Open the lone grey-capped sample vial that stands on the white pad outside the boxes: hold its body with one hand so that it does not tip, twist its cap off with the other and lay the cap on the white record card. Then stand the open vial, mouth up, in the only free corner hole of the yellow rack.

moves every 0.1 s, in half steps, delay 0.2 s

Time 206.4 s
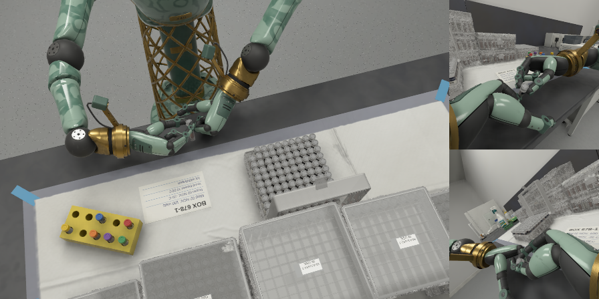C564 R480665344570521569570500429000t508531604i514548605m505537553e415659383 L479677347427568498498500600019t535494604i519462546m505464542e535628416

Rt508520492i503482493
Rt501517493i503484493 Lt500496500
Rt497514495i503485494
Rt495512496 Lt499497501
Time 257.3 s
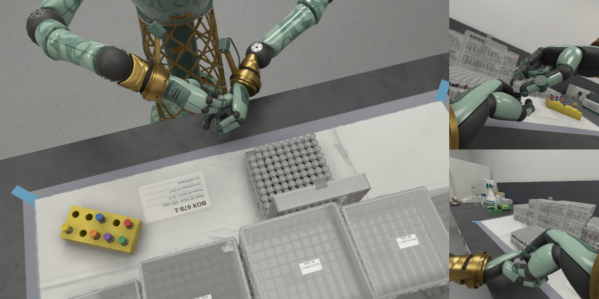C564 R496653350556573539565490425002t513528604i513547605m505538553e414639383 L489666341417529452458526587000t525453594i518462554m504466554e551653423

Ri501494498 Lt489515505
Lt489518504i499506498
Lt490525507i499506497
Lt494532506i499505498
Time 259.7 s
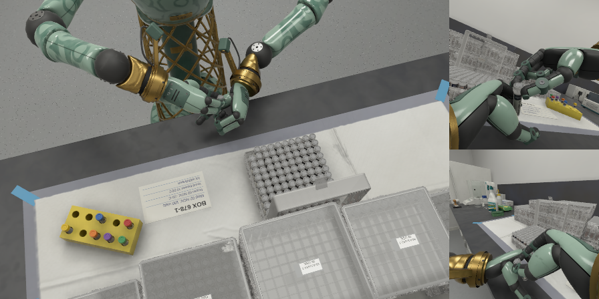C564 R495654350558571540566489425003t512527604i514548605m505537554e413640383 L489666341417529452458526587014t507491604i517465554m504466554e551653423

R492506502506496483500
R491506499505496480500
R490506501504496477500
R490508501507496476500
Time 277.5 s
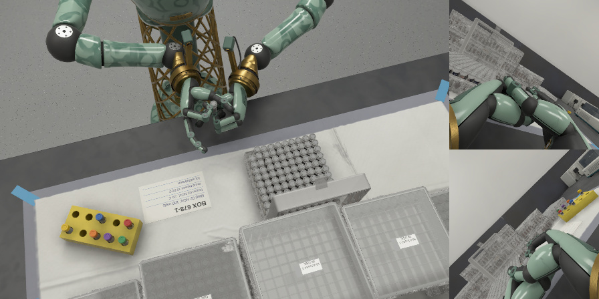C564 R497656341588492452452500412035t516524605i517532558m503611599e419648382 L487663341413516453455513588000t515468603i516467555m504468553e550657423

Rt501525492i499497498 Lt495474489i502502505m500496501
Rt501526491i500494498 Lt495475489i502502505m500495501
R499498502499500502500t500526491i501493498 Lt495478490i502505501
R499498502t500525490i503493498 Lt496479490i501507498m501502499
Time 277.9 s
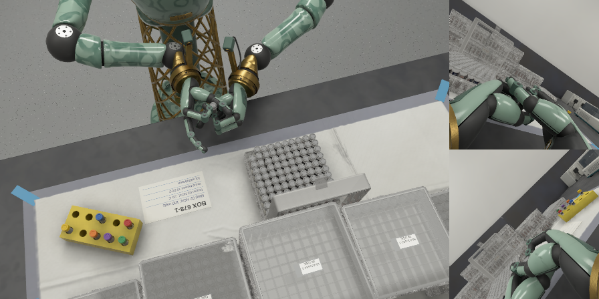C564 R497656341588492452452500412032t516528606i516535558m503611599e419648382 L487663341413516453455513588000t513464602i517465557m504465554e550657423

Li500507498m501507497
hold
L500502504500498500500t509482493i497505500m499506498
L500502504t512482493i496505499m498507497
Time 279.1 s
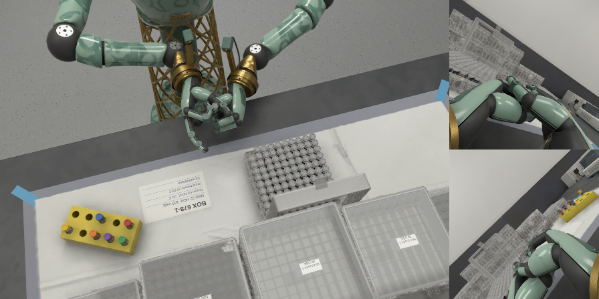C564 R498655341587492452452500412029t513531604i519533558m503611599e420647382 L487664341413515453454512588000t522466603i515467554m504470553e550658423

R498502503499482497500 Li502503503m501494502
R498500503499478497500 Lt497481491i502506499m500498500
R501500503501476498500 Lt497481491i501507498m499504498
R501500503500476500500
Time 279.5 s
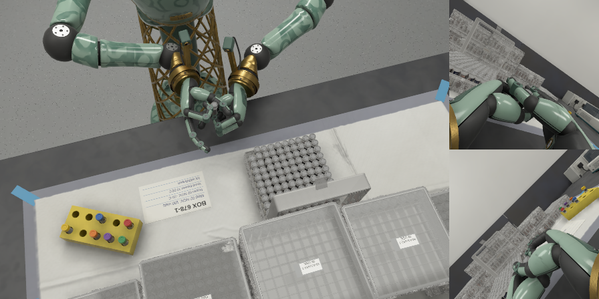C564 R498655342590492458458501409029t513530604i519533558m503611599e417647382 L488664341413515453454512588000t517461601i518463558m505461555e550657423

R501500503498478499500 Li497506498m499507498
R501500503498484499500 Li496506498m499507497
hold
Li496506498m501507497
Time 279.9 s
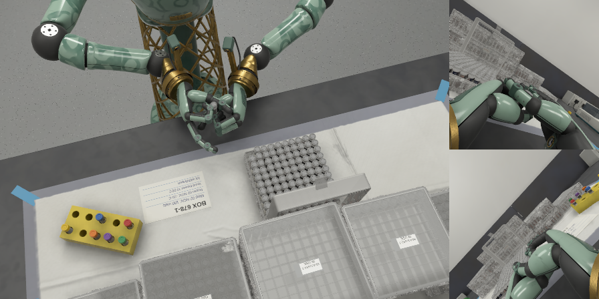C564 R499656343596491474474502404029t513530604i519533558m503611599e412647382 L487664340413515453454512588000t515461601i519463556m504463555e550657423

R496498500500500500500 Lm502507497
Li499506497m503506497
hold
R496498502
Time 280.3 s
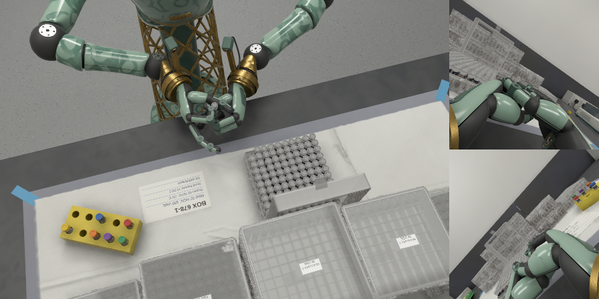C564 R499656343597491476477502403029t514530604i519533558m503611599e411647382 L487664341413516453454512588000t515463602i515464555m504466554e550657423

R498498503498490499500
R501498503498478499500
R501498503498474499500
R498498503498474499500
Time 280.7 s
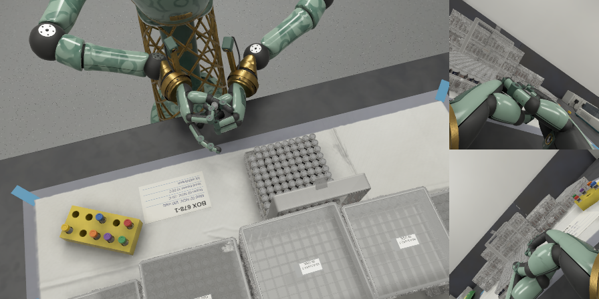C564 R499656343597490479479502402029t514530604i519533558m503611599e411647382 L487664341413516453454512588000t516464602i516465555m505467554e550657423

R500498504500474500500
R500498504500474500500
R498500503500482500500
R496500502
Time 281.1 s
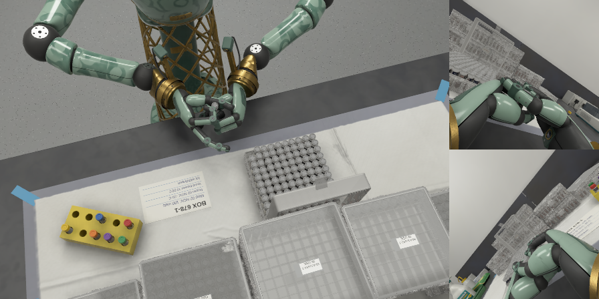C564 R500656344599490498498502400029t514530604i519533559m503611599e407649383 L487664340413516453454512588000t516464602i516465554m505467553e550657423

hold
hold
R500496504498488499500
R501496505498476496500
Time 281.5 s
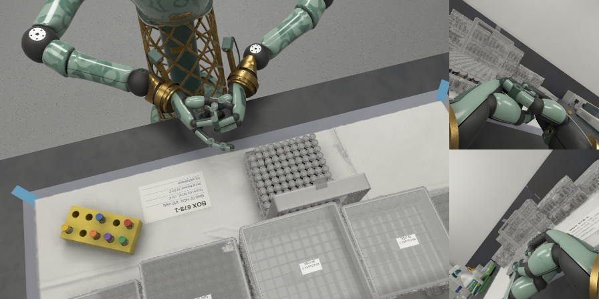C564 R500656345599490505506503400029t514530604i519533559m503611599e406650384 L487664340413516453454512588000t516464602i516465554m505467553e550657423

R501498505498474499500
R504496509500476500500
R499498506500482500500
R495500501
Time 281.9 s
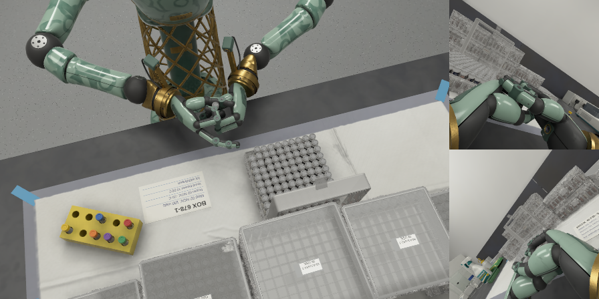C564 R501655346598489518519502402029t514530604i519533559m503611599e405657384 L487664340413516453454512588000t516464602i516465553m505467553e550657423

hold
hold
R500496507498498499500
R499496509498490499500
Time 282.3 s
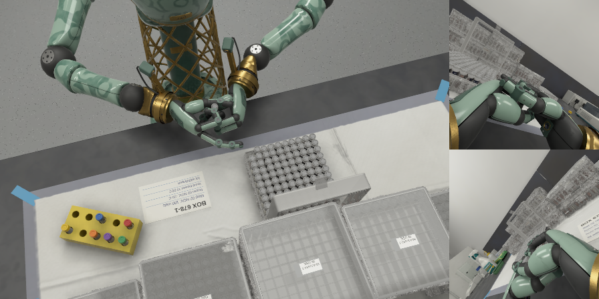C564 R500656346596489526526503404029t514530604i519533559m503611599e407668386 L487664340413516453454512588000t516464602i516465554m506467553e550657423

R499498509500480500500
R501498510501476498500
R500498512499478497500
R499498509498486496500
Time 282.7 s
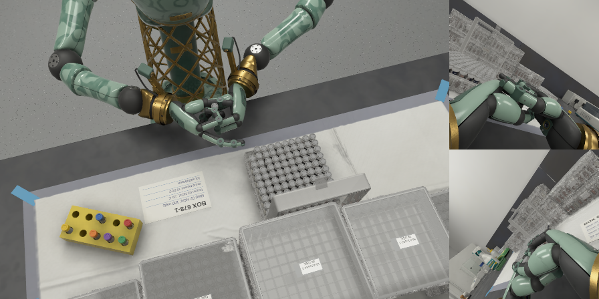C564 R500656346594489532533503406029t514530604i519533559m503611599e410673388 L487664340413516453454512588000t516464602i516465554m506467553e550657423

R499498506
hold
hold
R499498506500488500500e515492495
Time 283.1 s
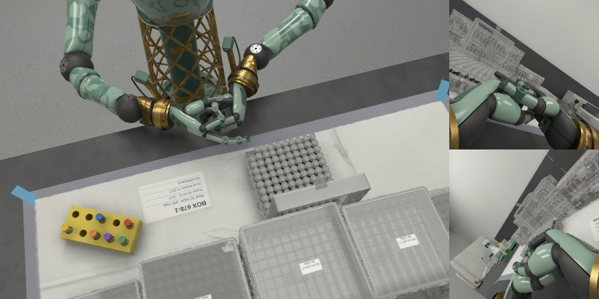C564 R501656348590487542542503409029t513530604i519533559m503611599e413676388 L487664341413516453454513588000t516464602i516465553m505467553e550657423

R499498506501478498500
R500498507499474497500e532482489
R499498509499476497500
R498498508499486497500
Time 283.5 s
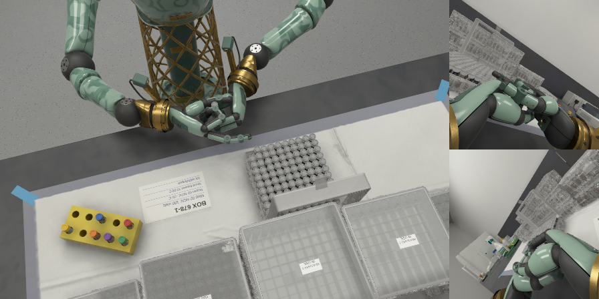C564 R500655348586487549549503413029t513530604i519533559m503611599e416675388 L487664341413516453454513588000t516464602i516465553m505467553e550657423

hold
hold
hold
Rt505508497i496498497
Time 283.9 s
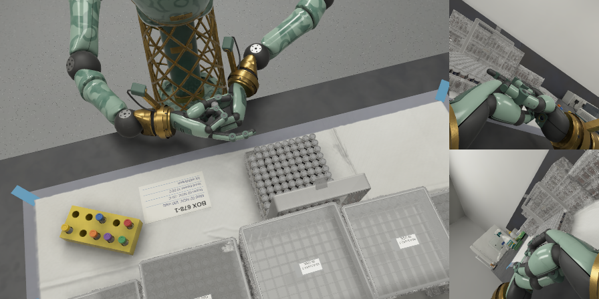C564 R500655349580486558559502419029t513530604i519533559m503611599e419672386 L487664341413516453454513588000t516464602i516465553m505467553e550657423

Rt512482499i497496496
Rt512482499i496495496
Rt511479498i496495497
Rt501487499i496497498
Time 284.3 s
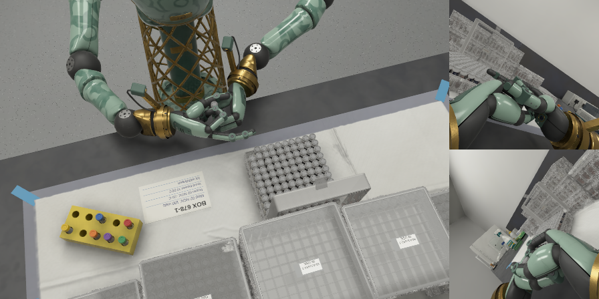C564 R500655349580486558559502419039t522519604i516531557m503611599e419672386 L487664341413516452454513588000t516464602i516465554m506467553e550657423

R500498504500500500500t495499500i499500500
Rt492505501i503503503
Ri505505503
R500500504t497504501i504506503
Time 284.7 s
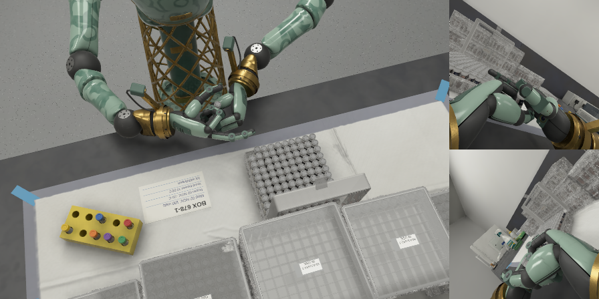C564 R500655349580486558559502419047t522510603i513529554m503611599e419672386 L488664341413515453454512588000t516464602i516465554m506468554e550657423

Ri503506503
Ri502504503
Rt500501500i501500503
Ri499495501
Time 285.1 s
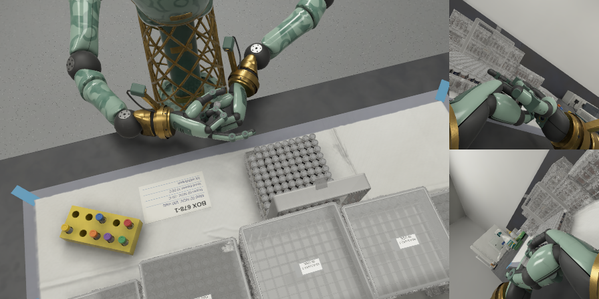C564 R500655349580486558559502419046t518515604i519536558m503611599e419672386 L487664341413515453454512588000t516464602i516465554m506468554e550657423

Ri498495499
Ri497494497
R499498506i496496496
Ri496497494
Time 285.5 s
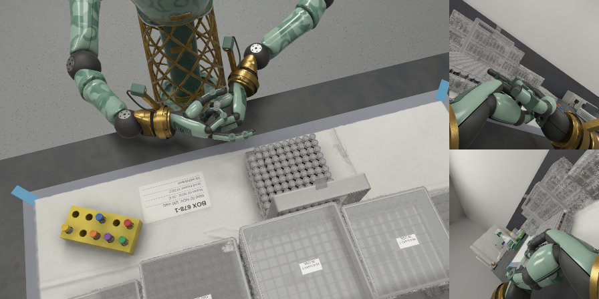C564 R500655349580486558559502419043t518515604i518532559m503611599e419672386 L487664341413516453454512588000t516464602i516465554m506468554e550657423

Ri497500495
Ri500502498
Ri503505502
R500498504i503503504
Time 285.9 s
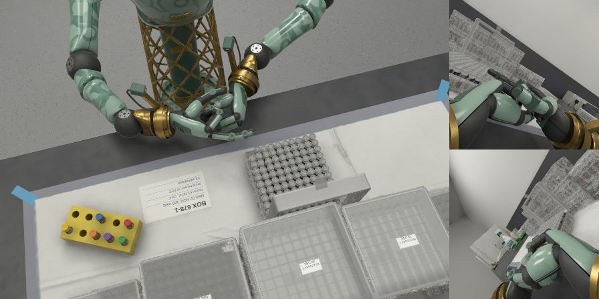C564 R500655349580486558559502419042t518515604i514529553m503611599e419672386 L487664341413515453454512588000t516464602i516465554m506468554e550657423

R498494503i502501504e501486494
R497488501i502499506
R497482501i502499506
R497478501
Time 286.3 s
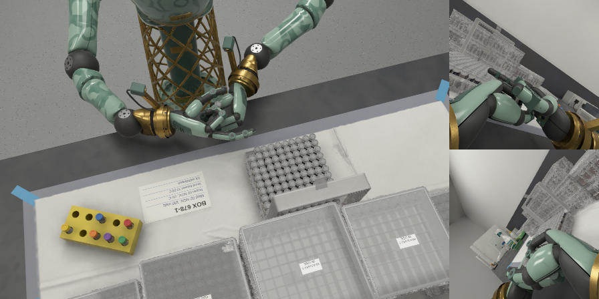C564 R500654349580486558559502420043t518515604i517532557m503611599e418671386 L487664341413516453454512588000t516464602i516465554m506468554e550657423

R494474499i500500499
R489476498i499500496e498476492
R488480497e498476492
R488486497t500499501i499500498
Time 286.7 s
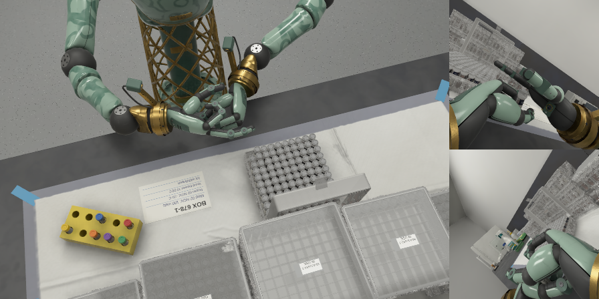C564 R499650348580486558559502419043t518515604i518531560m503611599e418668385 L487664341413516453454512588000t516464602i516465554m506468554e550657423

R493492500
hold
hold
hold
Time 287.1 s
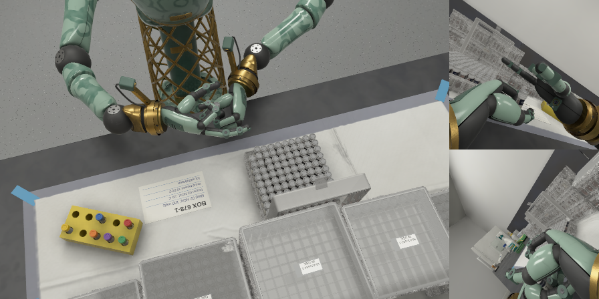C564 R498647347580486558559502419044t518514605i517531558m503611599e416665384 L487664341413516453454512588000t516464602i516465554m506468554e550657423

hold
R497498505498506503500t495504500i501498511m500477506
R493496508499514506500i500505534m500438493
R488494509498524511500t496504499i496526545m502431462
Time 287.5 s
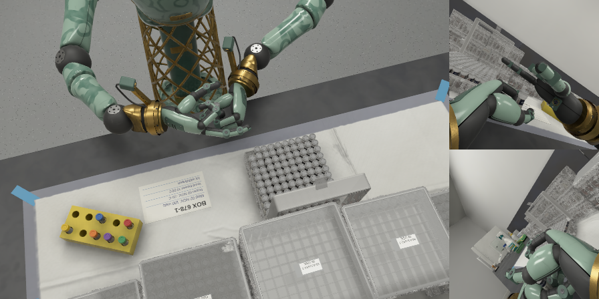C564 R498647347580486558559502419043t518515605i517531558m503610600e416665384 L487664341413516453454512588000t516464602i516465554m506468554e550657423

R487494511498530515500t498505499i495528534m502453457
R488494512497534517500i495520515 L498498503498500499500
R490494513498532515500t500503500i498506503 L499500502498500496500
R493494512497528512500t500503500i500498500 L501500503498500496500
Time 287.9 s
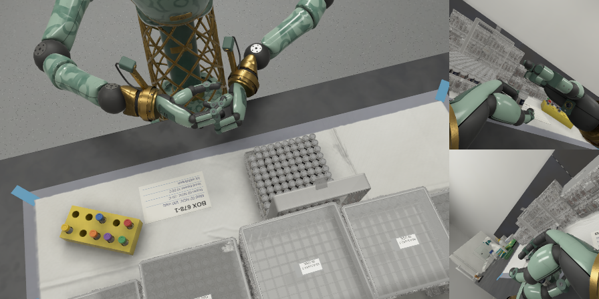C564 R496647347591495542542506409012t513520604i514553604m505538567e406661385 L487664341413516453454512588000t516464602i516465554m506468554e550657423

R494498510498524511500i500499500 L501500503498500496500
R494500510498524511500 L501500503498500496500
R492500509498528515500i500501500 L500500504496500495500
R489500507497532517500e537400532 L500498504495500492500
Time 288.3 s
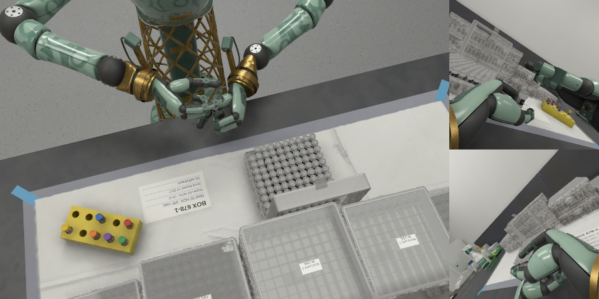C564 R494646349598505520520507402009t513523604i513554605m505536562e399634388 L487664340414518453455516588000t516464602i516465554m506468554e550657423

R489502507497536517500e543418533 L501498503497500493500
R490504508497536517500e554428535 L499500502497500493500
R490506508497534517500e560436536 L498500503495500492500
R490506508497534517500 L498500503495500492500
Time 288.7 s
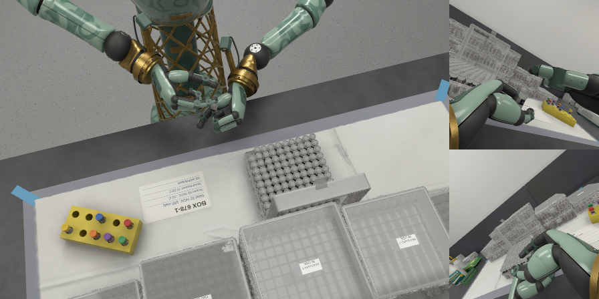C564 R492647349599515498497506400009t513523604i513554605m505536562e405618394 L487664341414520452456520587000t516464602i516465554m506468554e550657423

R493506508497534517500 L499500502496500495500
R498506508498532515500 L499500502496500495500
R499506506498524511500 L498500503498500496500
R497506505500516507500 L498498503498500496500
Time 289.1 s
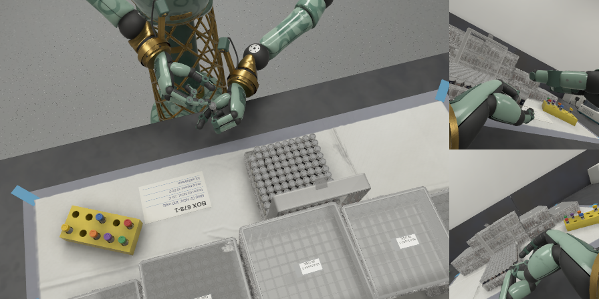C564 R490649349592527473471502404009t513524604i513555605m505536562e419605403 L487664340415522451457525587000t516464602i516465554m506468554e550657423

R496504502501508503500
hold
hold
hold
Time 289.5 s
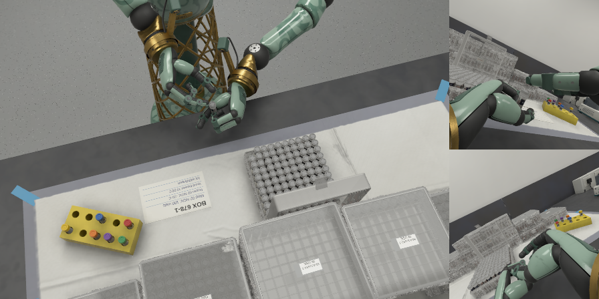C564 R490650350588531463461500408009t513523604i513555605m505536562e427601408 L487664341416524451457527586000t516464602i516465554m506468554e550656422

hold
hold
R500506500500504500500 L497498501495500504500
R502514497500508500500 L496496500489500510500
R505516496500510500500 L496498500488500512500
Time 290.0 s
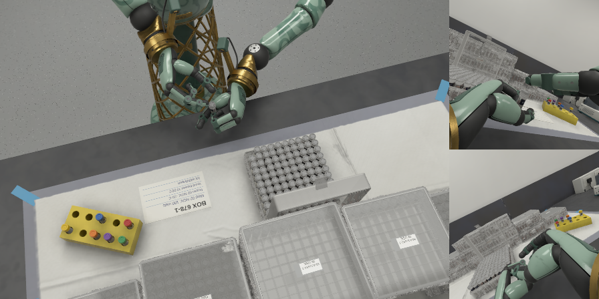C564 R490650350588531463461500408009t513523604i513555605m505536562e427601408 L487664341416524451457527586000t516464602i516465554m506468554e550656423

R505516496500510500500 L497498501491500511500
R503514499500508500500 L499498502494500506500
R499512502500506500500
R498508503500504500500
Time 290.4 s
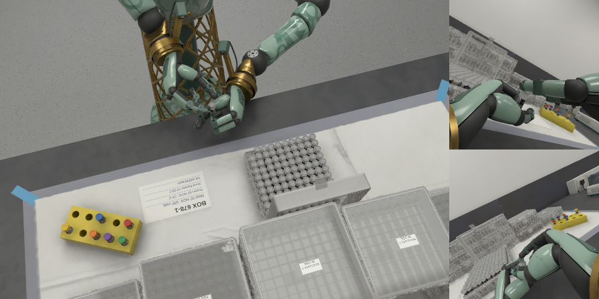C564 R491653348585531457455500411009t513523604i513555605m505536562e432603408 L486663340415514450455530584000t516464602i516465554m506468554e548664423

R496506502500504500500
hold
R499502502
hold
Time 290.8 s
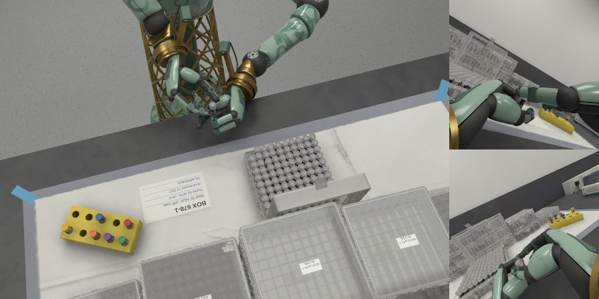C564 R491655348583531454452500412009t513523604i513555605m505536562e434604407 L487663340414512450455530584000t516464602i516465554m506468554e548665423

R498500503
hold
hold
R497500501 L496498502
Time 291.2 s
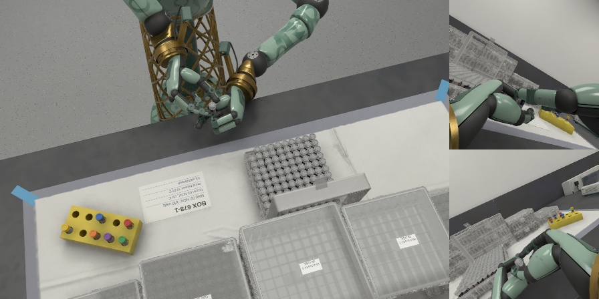C564 R491655348583531454452500412009t513523604i513555605m505536562e435604407 L487663340414512450455530584000t516464602i516465554m506468554e548665423

hold
R497500501
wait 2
Rt500504500i500496500
hold
Rt500504500i500495500
